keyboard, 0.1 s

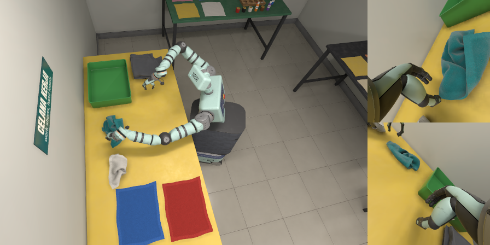R -149 1371 1077, 0 100 0, -99 0 -16, 40, tips 13 13 104, 18 66 106, 3 66 105. L -374 1447 658, 0 100 0, 97 0 -24, 40, tips 12 -13 104, 18 -65 105, 4 -66 106. Base. Camera 1532, 8 87 49, 100 -9 0

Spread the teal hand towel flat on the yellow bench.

L> a1 f5 x9 thumb 1 -6 -1 index 0 3 -1 middle 0 1 0
